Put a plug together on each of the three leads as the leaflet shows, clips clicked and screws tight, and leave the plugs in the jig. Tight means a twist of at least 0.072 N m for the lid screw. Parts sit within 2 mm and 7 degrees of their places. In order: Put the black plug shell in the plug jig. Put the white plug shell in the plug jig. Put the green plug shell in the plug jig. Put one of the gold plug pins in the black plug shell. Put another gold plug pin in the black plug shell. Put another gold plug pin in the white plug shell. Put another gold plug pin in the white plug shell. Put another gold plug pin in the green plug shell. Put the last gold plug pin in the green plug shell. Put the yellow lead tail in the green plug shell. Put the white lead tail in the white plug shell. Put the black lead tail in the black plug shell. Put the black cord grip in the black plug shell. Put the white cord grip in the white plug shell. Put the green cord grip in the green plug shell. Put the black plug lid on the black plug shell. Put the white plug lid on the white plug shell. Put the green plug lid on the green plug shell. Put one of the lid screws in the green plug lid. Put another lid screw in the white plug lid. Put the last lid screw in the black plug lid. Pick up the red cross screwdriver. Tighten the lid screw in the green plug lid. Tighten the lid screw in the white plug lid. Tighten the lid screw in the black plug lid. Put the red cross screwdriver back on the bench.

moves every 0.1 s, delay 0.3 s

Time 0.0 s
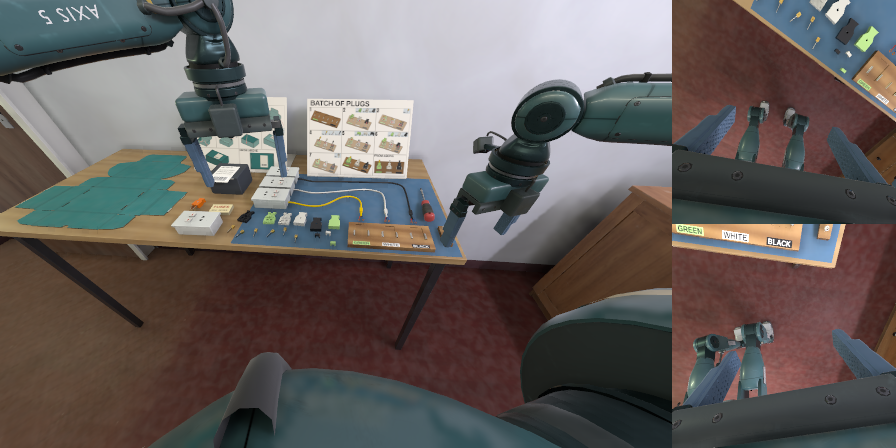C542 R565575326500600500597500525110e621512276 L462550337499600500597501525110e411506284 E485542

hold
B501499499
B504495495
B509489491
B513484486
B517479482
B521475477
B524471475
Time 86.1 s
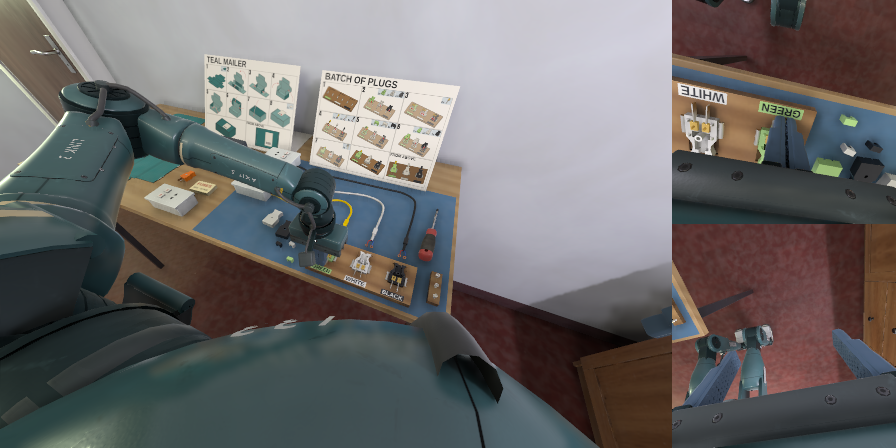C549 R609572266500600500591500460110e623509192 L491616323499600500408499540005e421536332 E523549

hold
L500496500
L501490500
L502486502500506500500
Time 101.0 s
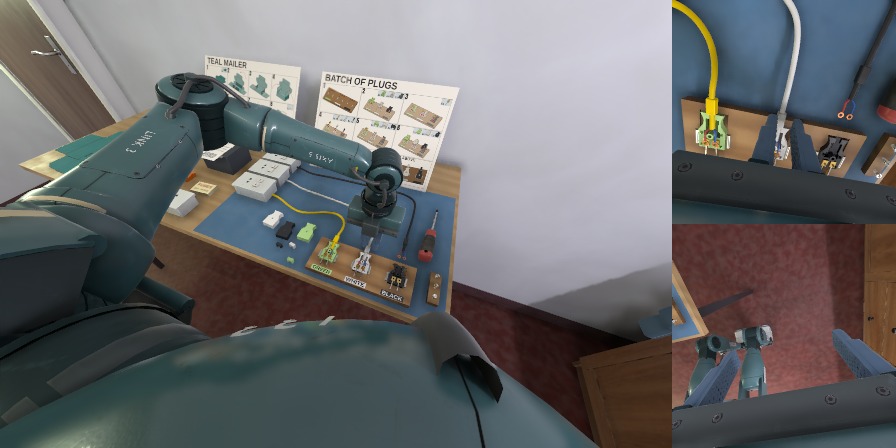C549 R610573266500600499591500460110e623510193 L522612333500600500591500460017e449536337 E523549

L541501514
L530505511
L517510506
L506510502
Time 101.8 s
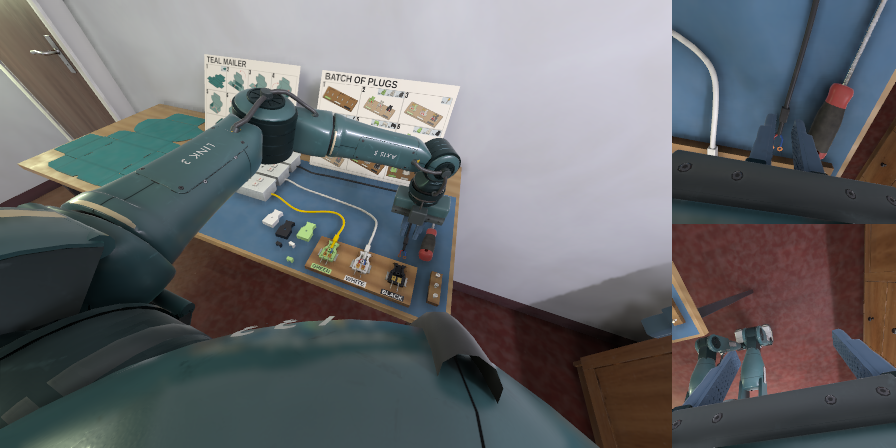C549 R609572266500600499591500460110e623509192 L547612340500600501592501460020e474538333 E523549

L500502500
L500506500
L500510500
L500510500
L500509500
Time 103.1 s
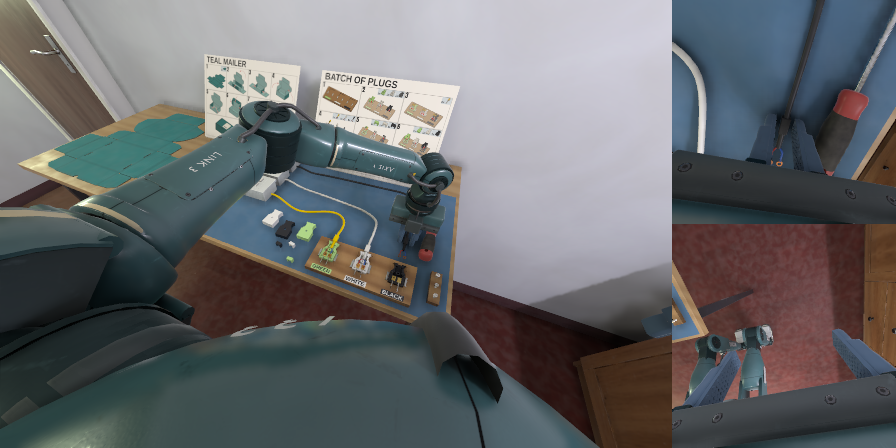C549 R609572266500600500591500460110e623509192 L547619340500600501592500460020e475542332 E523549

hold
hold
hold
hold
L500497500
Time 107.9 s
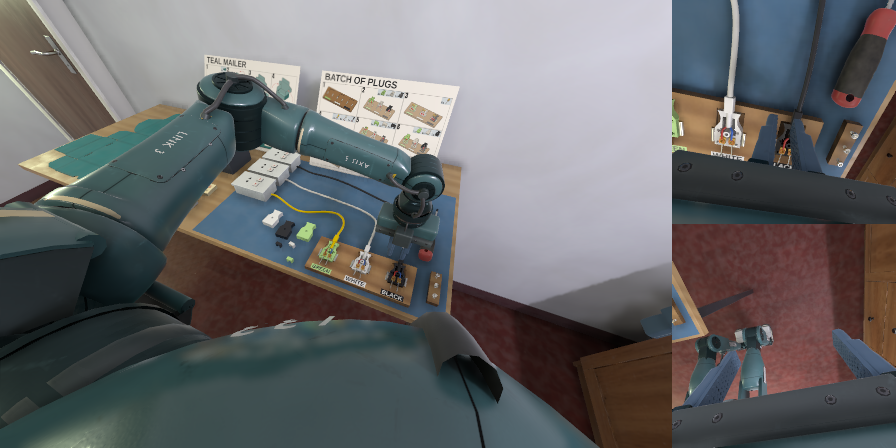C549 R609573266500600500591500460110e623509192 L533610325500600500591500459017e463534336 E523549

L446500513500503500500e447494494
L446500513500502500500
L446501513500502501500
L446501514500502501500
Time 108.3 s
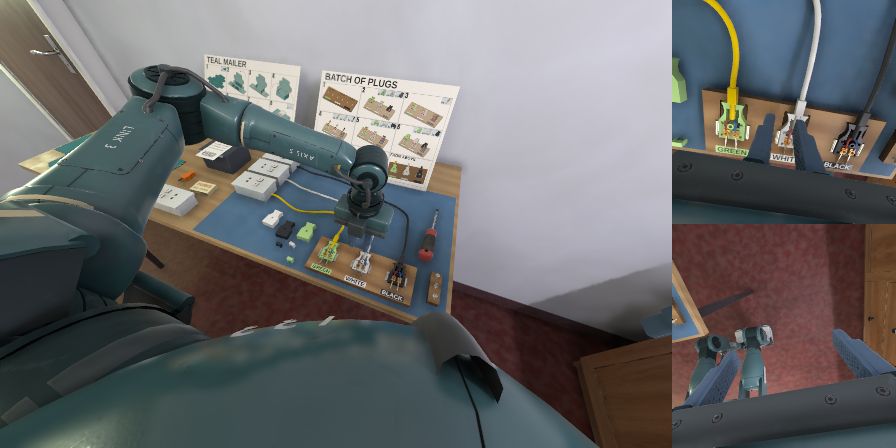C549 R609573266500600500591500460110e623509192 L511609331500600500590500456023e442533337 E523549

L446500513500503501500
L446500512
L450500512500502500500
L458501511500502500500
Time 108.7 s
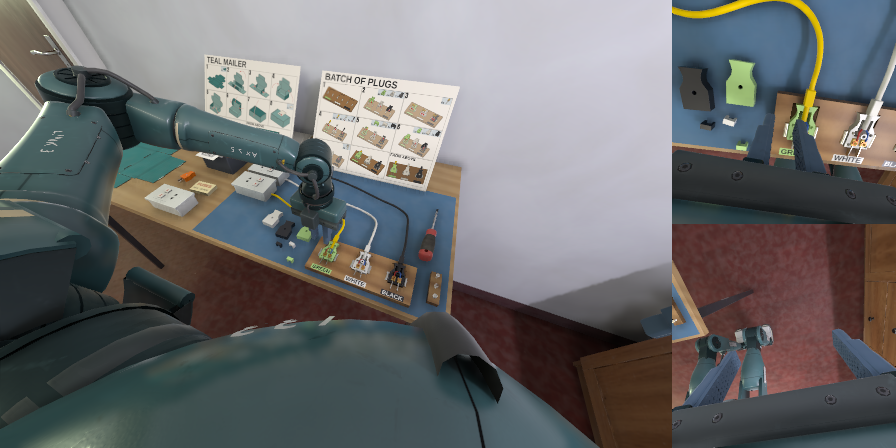C549 R609573266500600500591500460110e623509192 L488610337501600501588500453023e419532331 E523549

L469504508e479501483
L482509505500501501500e490499492
L493510502e499501499
Le501501501
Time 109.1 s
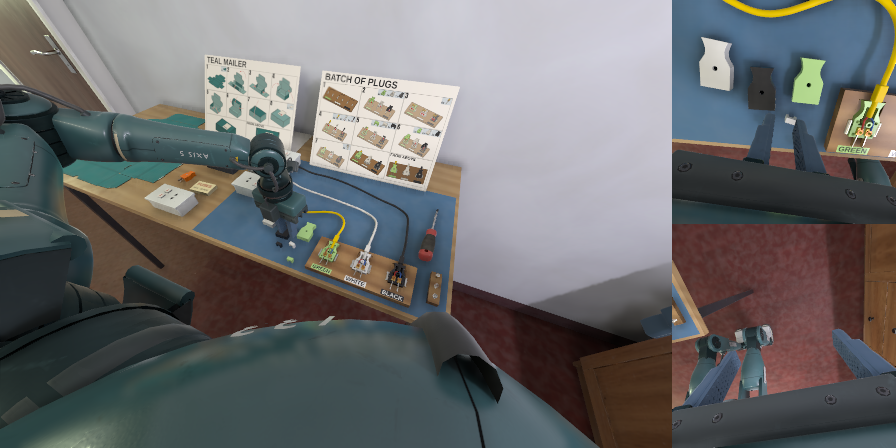C549 R609573266500600500591500460110e623509192 L469610342501600500586500450023e400533321 E523549

hold
hold
hold
L498502496
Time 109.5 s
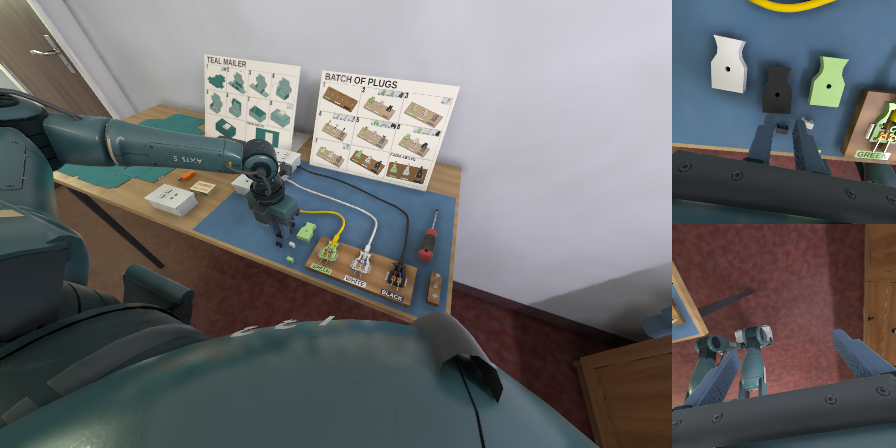C549 R610573266500600500591500460110e623509192 L465613342500600500586500449023e398534318 E523549

L496504491
L495506490
L496507492
L498507495
L499507497
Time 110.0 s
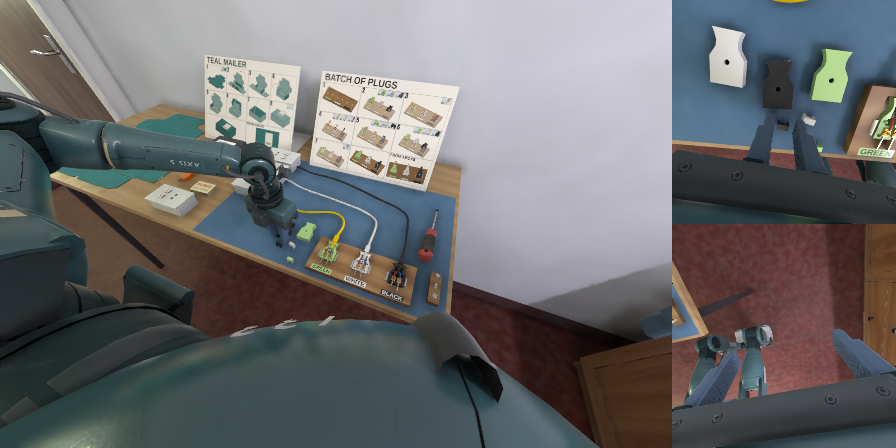C549 R609573266500600500591500460110e623509193 L464614340500600500586500449023e397534318 E523549

L499507499
L500506500
hold
hold
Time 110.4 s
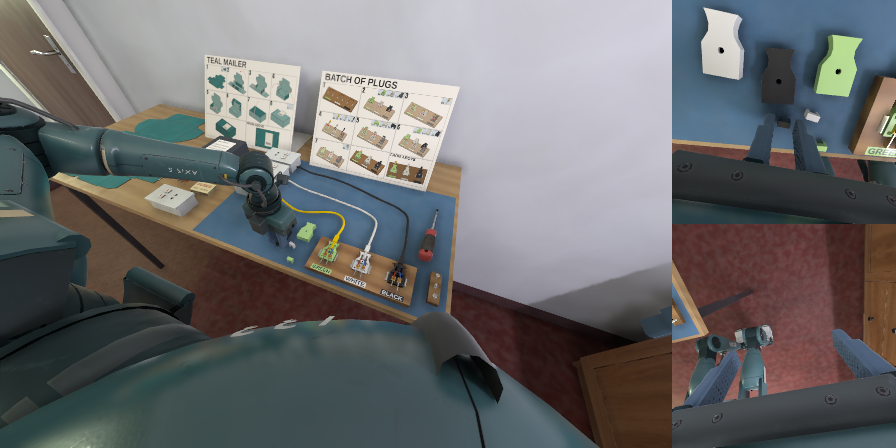C549 R609573266500600500591500460110e623509192 L463617338500600500586500449023e396535317 E523549

L500500500500500500477
hold
hold
hold
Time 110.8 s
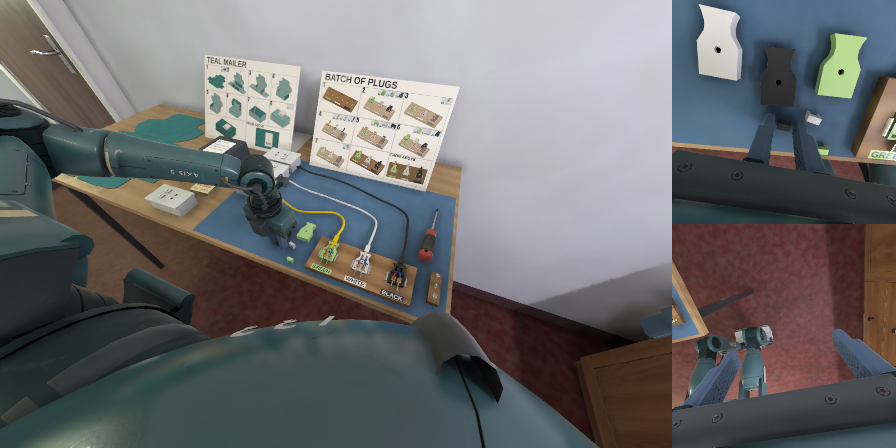C549 R609573266500600500591500460110e623509192 L463618338500600500586500449022e396536317 E523549

L500498500
L500492500
L502484500
L510478497500499500500
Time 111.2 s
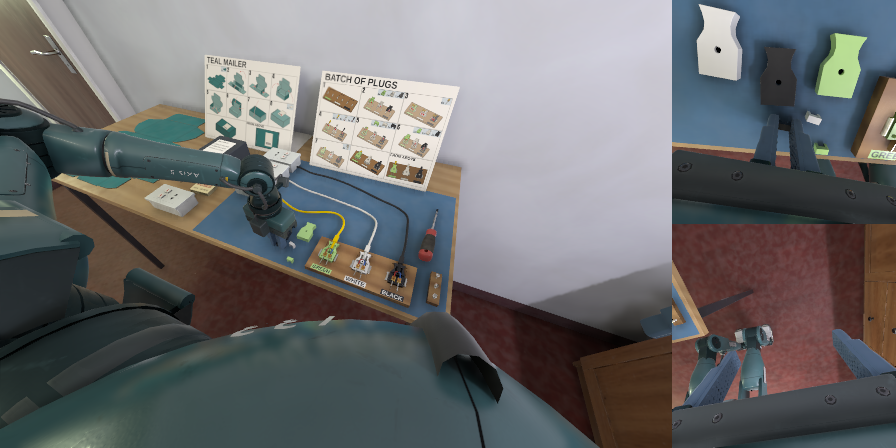C549 R609573266500600500591500460110e623509192 L463618338500600500586500449014e396536317 E523549

L522475494
L538483491500498500500
L549494487500498500500e542491530
L555500485499498500500
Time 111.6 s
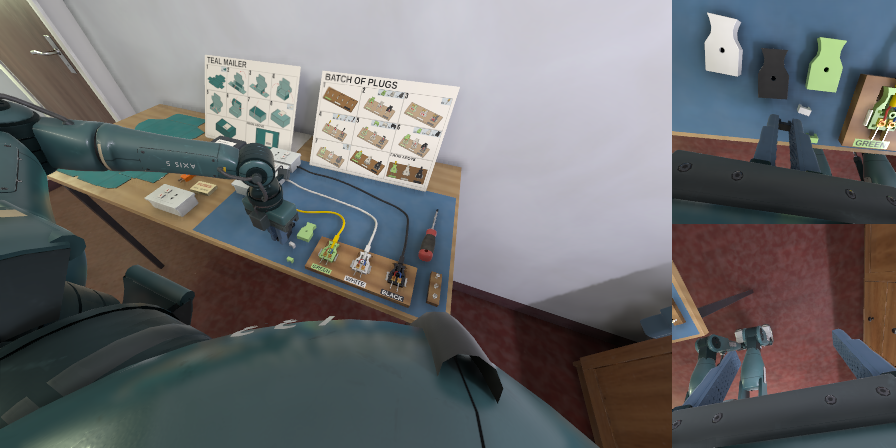C549 R610573266500600500591500460110e623509192 L466611338500600501587500450014e396534317 E523549

L555500486500497500500
L556500485500497499500
L555500485500498499500
L555499486500498499500e557498513
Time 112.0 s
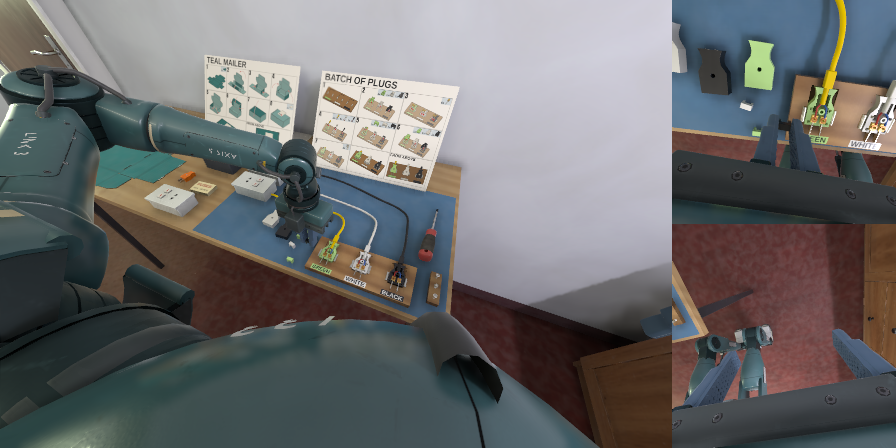C549 R609573266500600499591500460110e623509193 L487608332499600500588501453014e412531328 E523549

L556500485500498499500
L555500486500497499500
L554500486
L548500487500498500500
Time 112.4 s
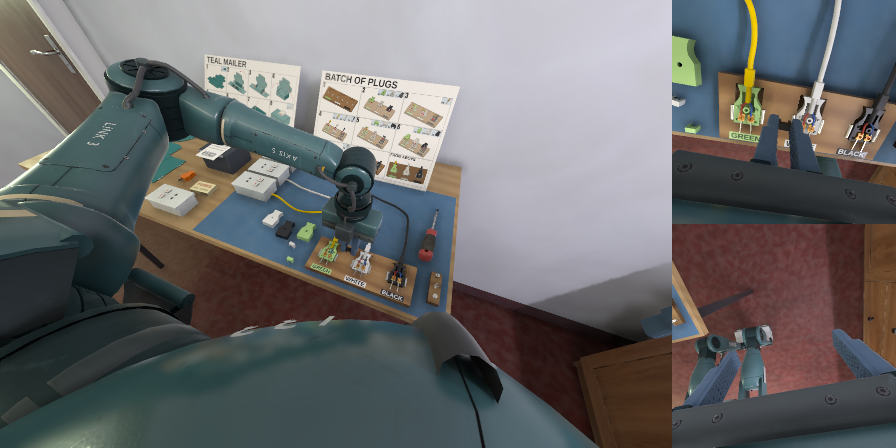C549 R609573266500600499591499460110e623509192 L510608325499600501590501456014e437531336 E523549

L539502489500498500500
L525507494
L512511497
L503509499
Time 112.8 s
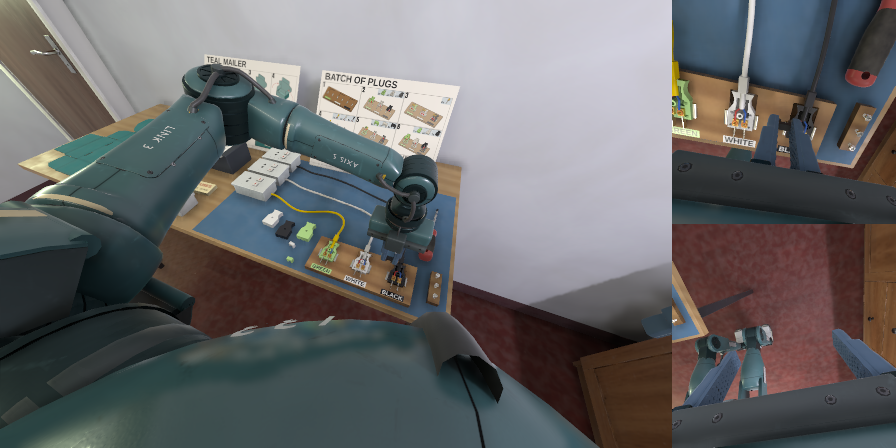C549 R609572266500600500591500460110e622509192 L532608319499600500591501459014e460532336 E523549

hold
hold
hold
L500503501
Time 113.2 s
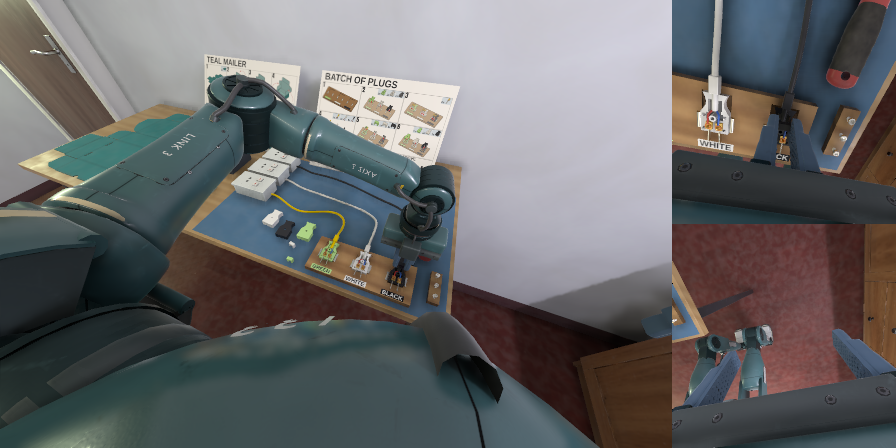C549 R609572266500600499591500460110e623509192 L537611318500600500592500460014e467535335 E523549

L500506500
L500508500
L500507500
L500507500
L500507500
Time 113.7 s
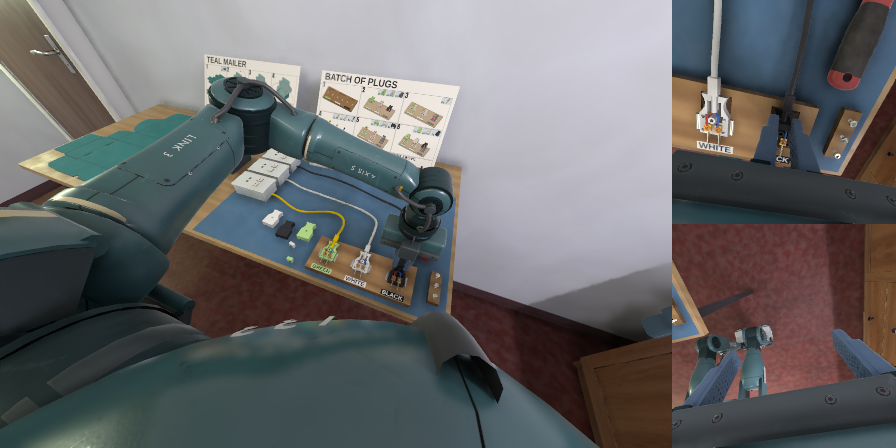C549 R609572266500600500591500460110e623509192 L537612318500600500592500460014e467536335 E523549

L500508500
L500511500
hold
hold
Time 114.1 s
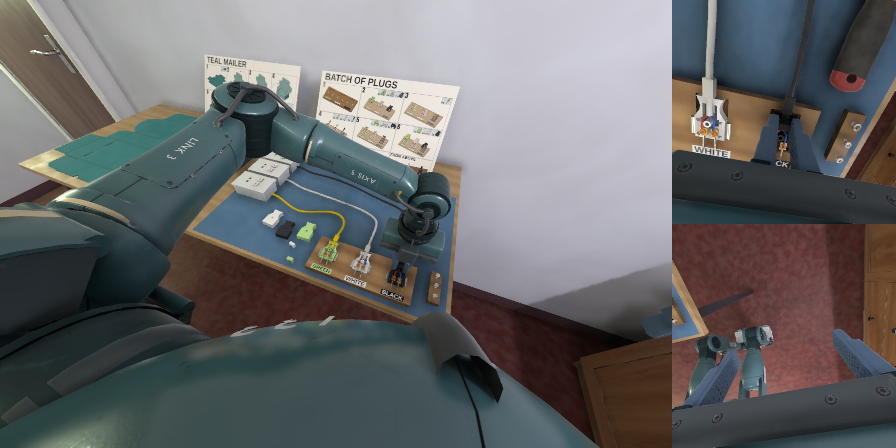C549 R610572266500600500591500460110e623509193 L537614318500600501592500460014e467537335 E523549

L500506500
L500502500
L500499499
L500497499
L500496499
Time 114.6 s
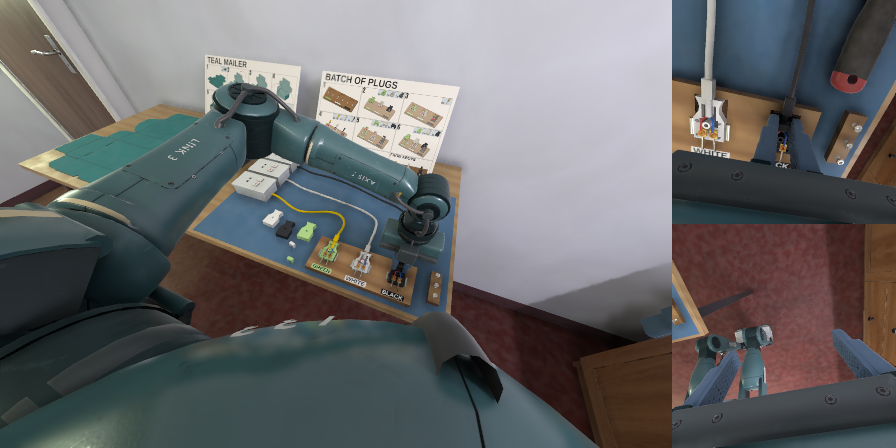C549 R610572266500600500591500460110e623509193 L537615318500600501592500460014e467537335 E523549

hold
hold
L500496499500500500510
L500496499500500500506
hold
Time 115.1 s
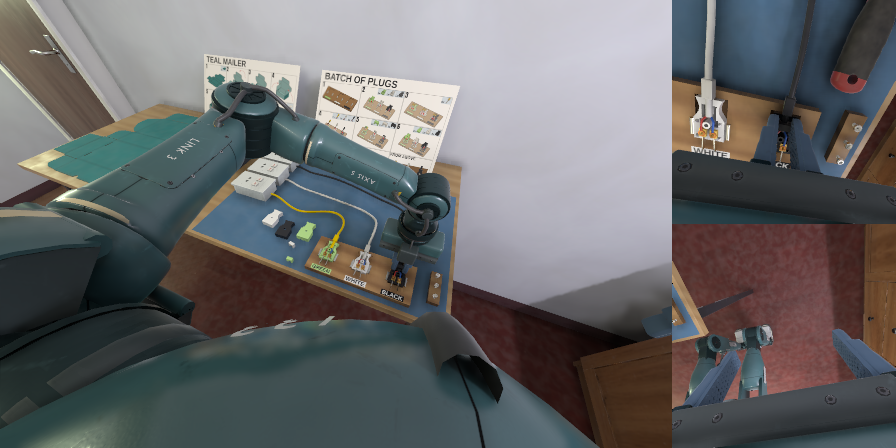C549 R609572266500600499591500460110e622509192 L537615318500600501592500460014e467537335 E523549

hold
L499496501
L499489501
L491487504500501500500e489488502
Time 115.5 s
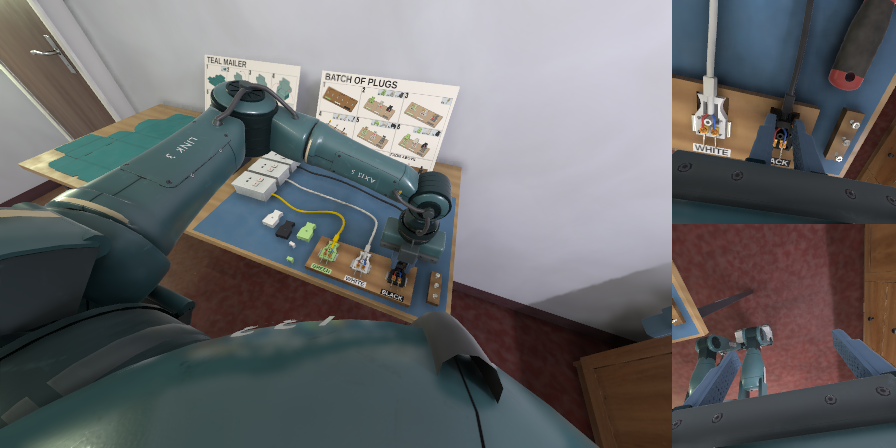C549 R610572266500600500591500460110e623509193 L537614318500600501592500460020e467537335 E523549

L476492509500502500500
L462496514500504500500
L453500517500505500500
L448500519500505500503
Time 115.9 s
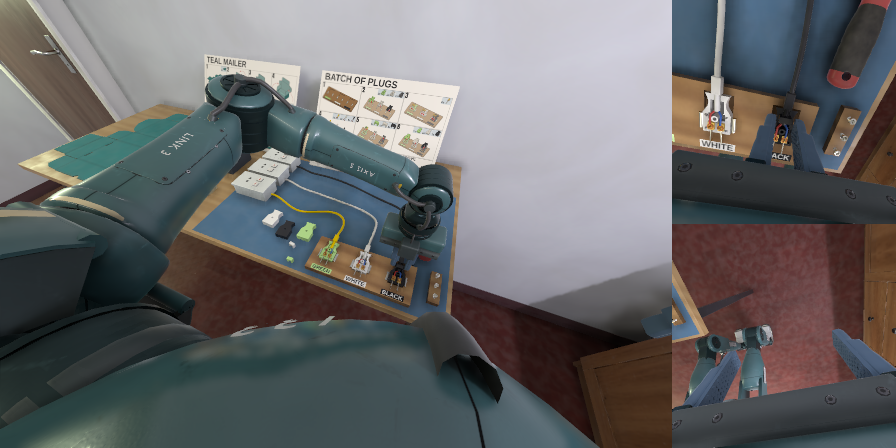C549 R609573266500600500591500460110e623509192 L535610318500600501591500459020e465534335 E523549

L446500520500505501500
L447500519500506501500
L447501519500506501500
L447500520500505500500e448496484
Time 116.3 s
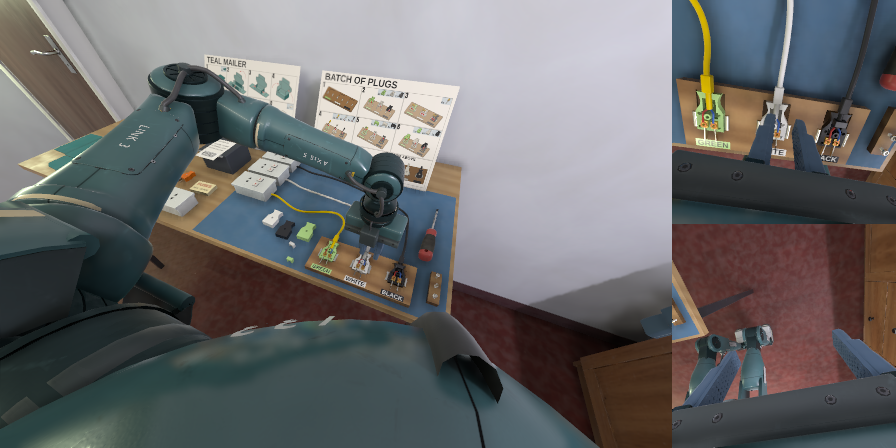C549 R609573266500600500591500460110e623509192 L517609326501600501589500453023e445532337 E523549

L447500520500505500500
L450500518500505501500
L456501516500505501500
L468504512
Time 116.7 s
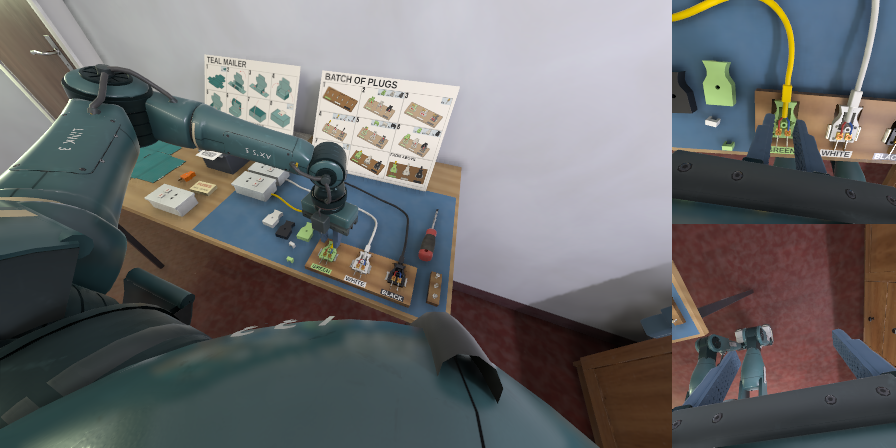C549 R609573266500600500591500460110e623509192 L494610334500600501584500446023e422531332 E523549

L482510506500502501500
L493511502
hold
hold
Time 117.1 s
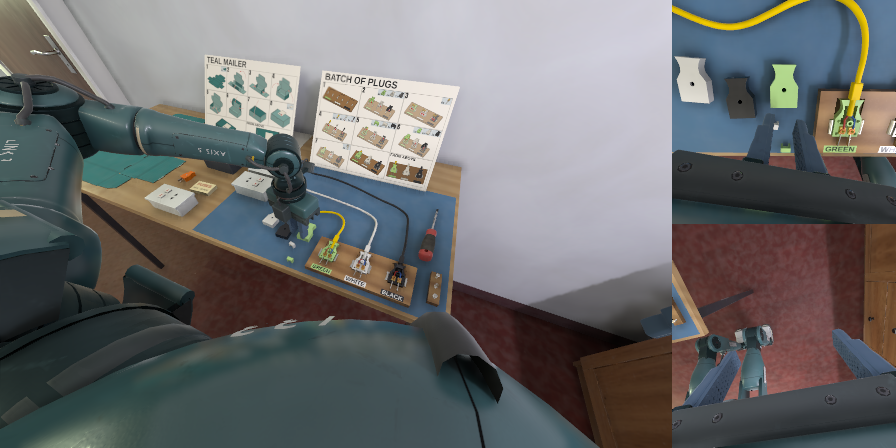C549 R610573266500600500591500460110e623509192 L476610341501600501581500441023e406532324 E523549

hold
L498502496
L496504492
L495506491
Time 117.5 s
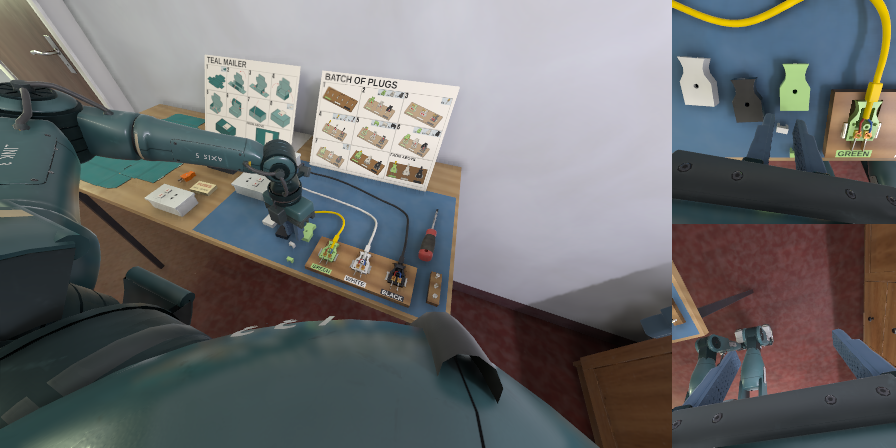C549 R609573266500600500591500460110e623509192 L474613342500600501580501440023e405534324 E523549

L495506493
L497507495
L498508497
L499507499
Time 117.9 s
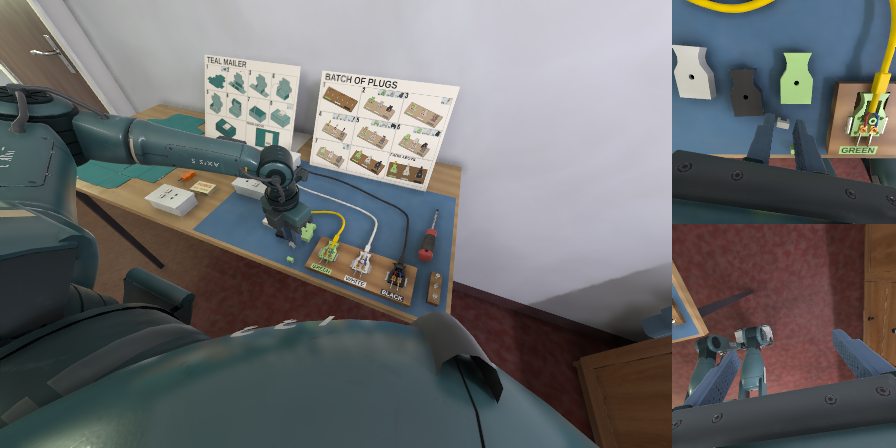C549 R609573266500600500591500460110e623509193 L473615339500600501580501440023e404534323 E523549

L500505500
hold
L500501500
L500500500500500500477
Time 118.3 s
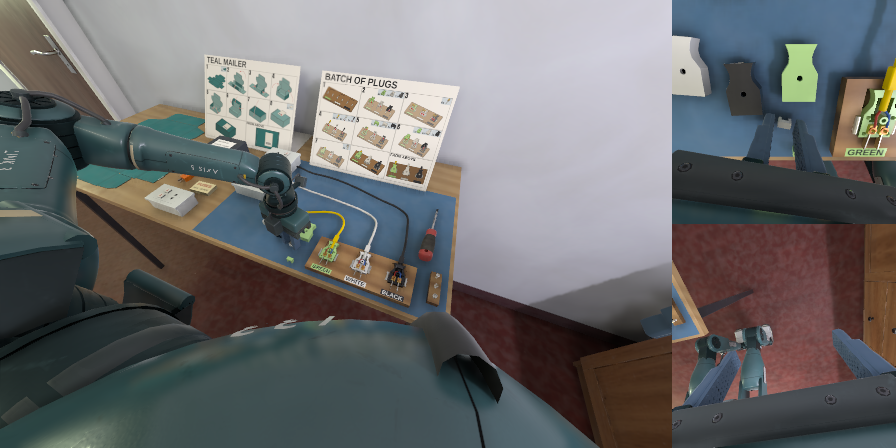C549 R609573266500600500591500460110e623509192 L472618338500600501580501440023e403535323 E523549

hold
L500500500
hold
L500499500
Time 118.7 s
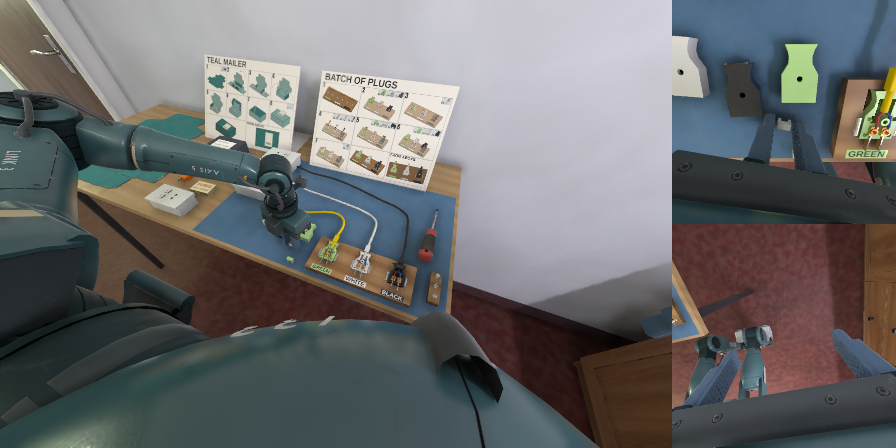C549 R609573266500600500591500460110e623509192 L472618338500600501580501440018e403536323 E523549

L500493500
L502485500
L508478498500499500500
L518476496500497500500e510487507
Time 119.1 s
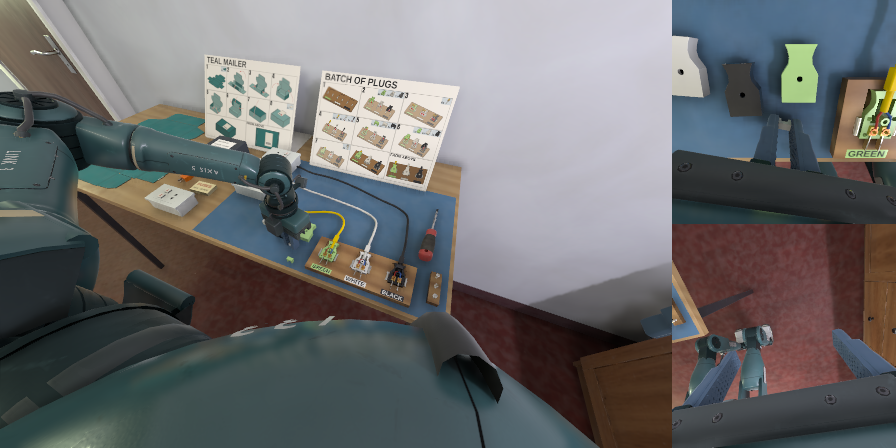C549 R609573266500600500591500460110e623509192 L472618338500600501580501440014e403536323 E523549

L533483492499495500500
L545493489499494500500
L552499488500493500500
L552500488500492499500
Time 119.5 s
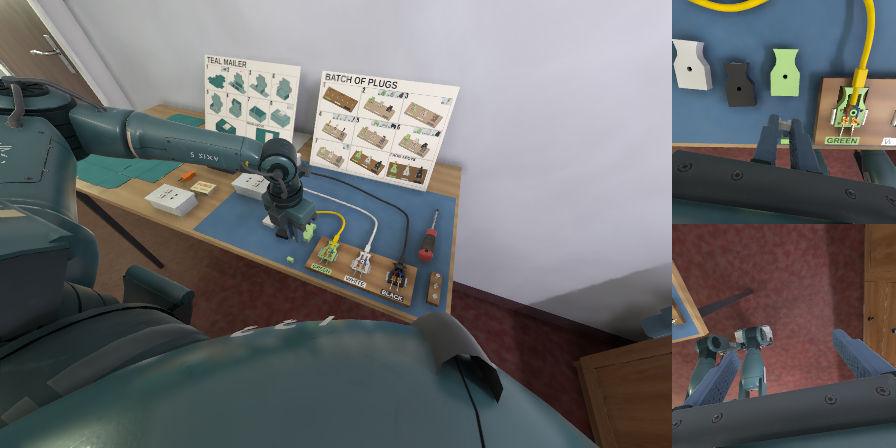C549 R610573266500600500591500460110e623509193 L477609337500600501582501443014e405533324 E523549

L552500487500492499500e551498517
L550500488500493499500e551496512
L545500489500494500500e547499508
L536502491500495500500
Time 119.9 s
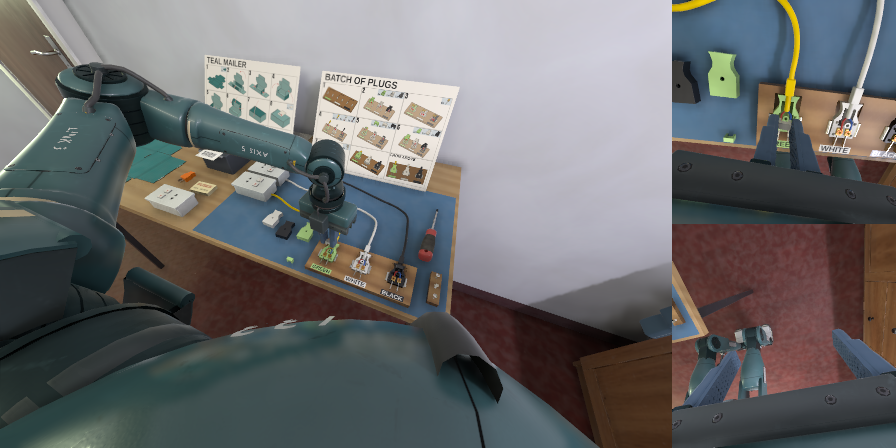C549 R609573266500600499591500460110e623509193 L498608331500600500588500452014e424531333 E523549

L523506495500497499500
L510512498
L503508499
hold
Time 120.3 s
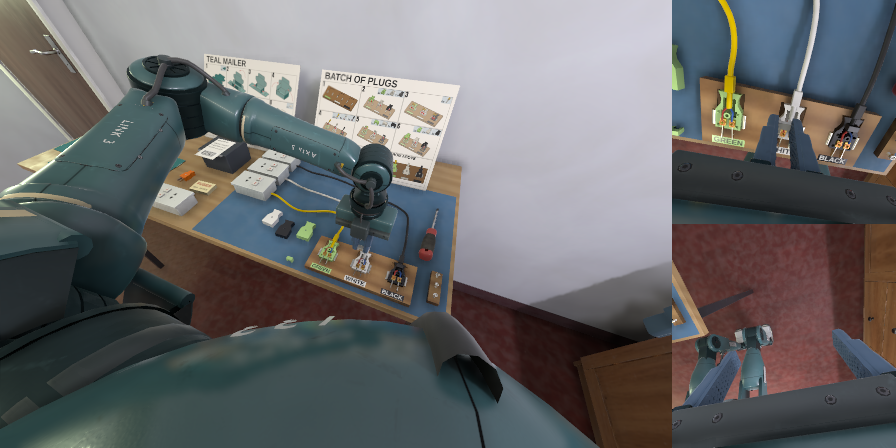C549 R609572266500600500591500460110e622509192 L516608327499600500591501459014e444530337 E523549

L500500500
hold
hold
L500503500
L500506500
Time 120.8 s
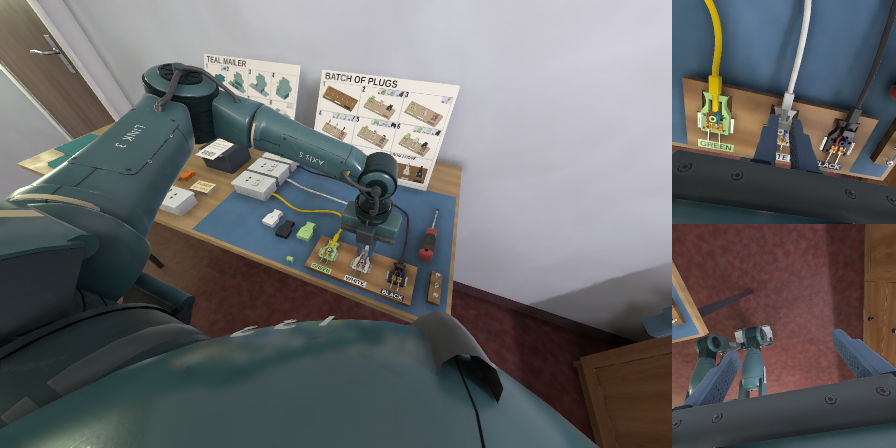C549 R609572266500600500591500460110e623509192 L517611326500600500591500460014e447532337 E523549

L500508500
L500507500
L500507500
L500507500
L500509500
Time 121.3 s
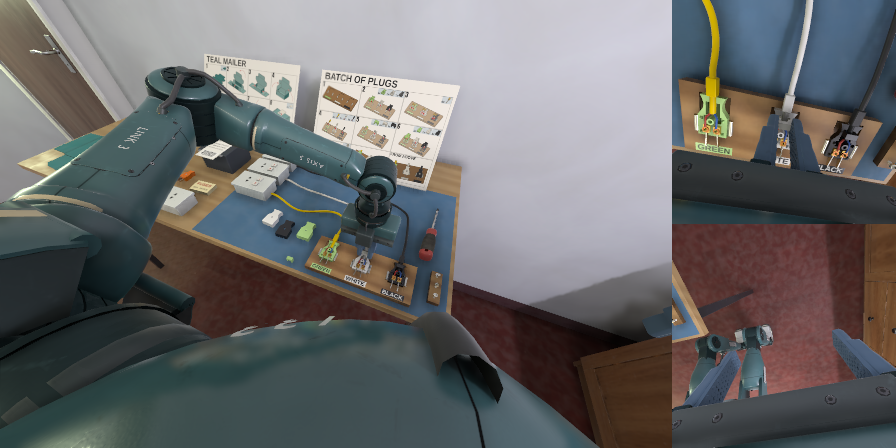C549 R609572266500600500591500460110e623509192 L517613326500600500591500459014e447533337 E523549

L500512500
L500511500
hold
L500506500
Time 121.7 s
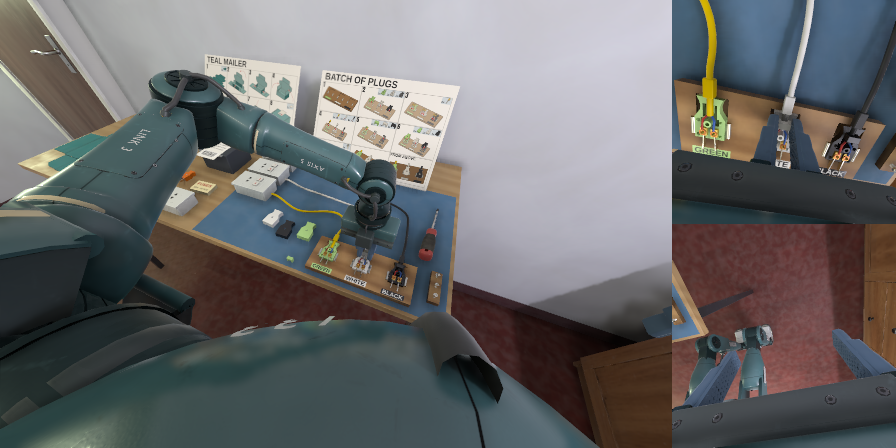C549 R610572266500600500591500460110e623509193 L518614327500600501591500460015e447534338 E523549

L500503500
L500499500
L500497500
L500496500
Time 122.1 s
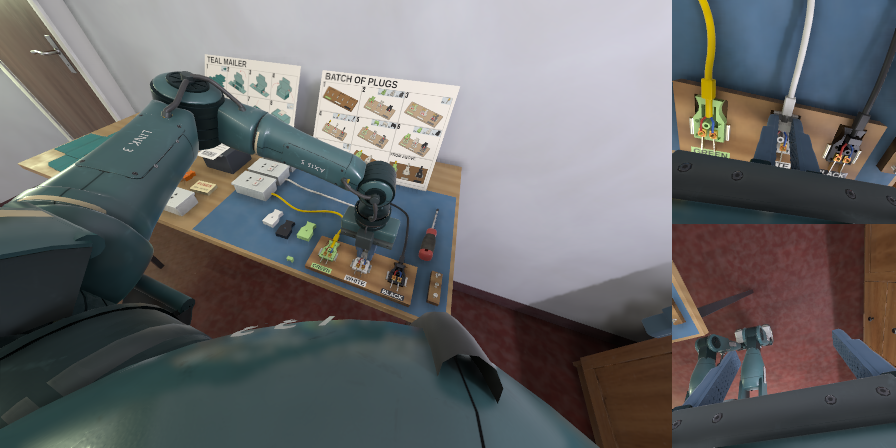C549 R610572266500600500591500460110e623509193 L518615327500600501591500460014e447535337 E523549

hold
hold
L500496500500499500510
L500496500500499500506
hold
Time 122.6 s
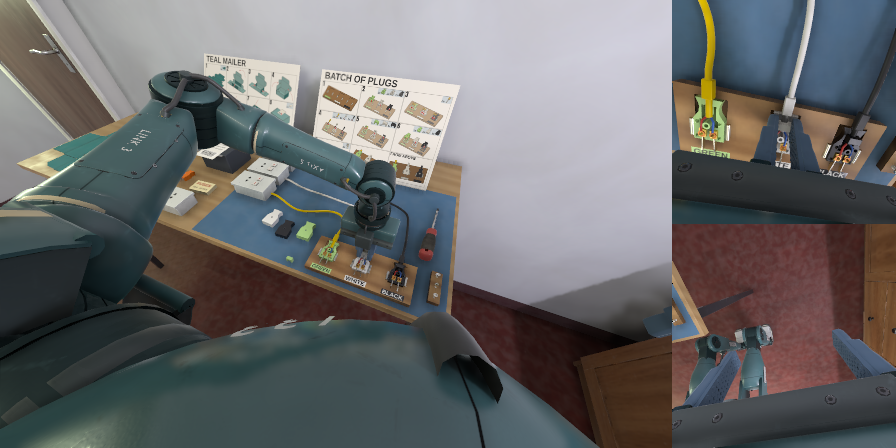C549 R609572266500600499591500460110e622509192 L517614326500600500591500460014e447534337 E523549

hold
L500498500
L500491499
L493488500
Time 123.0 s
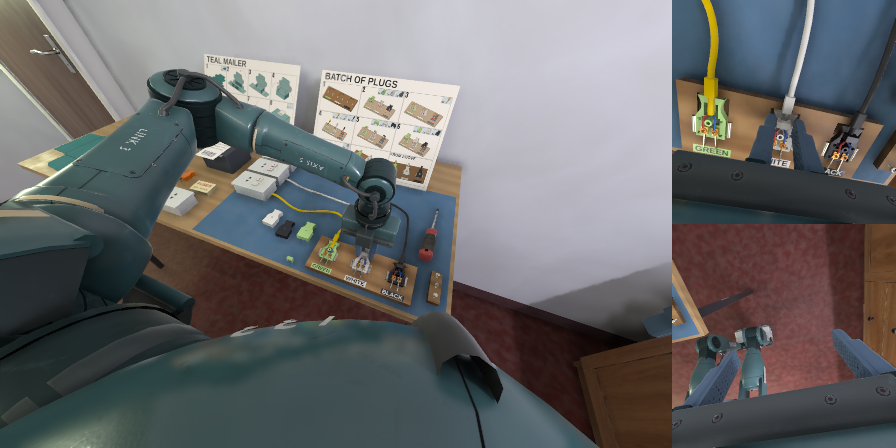C549 R610572266500600500591500460110e623509192 L517613327500600500592500460020e447534337 E523549

L482491502
L469496503
L459499503
L453500504500501500503e454494490
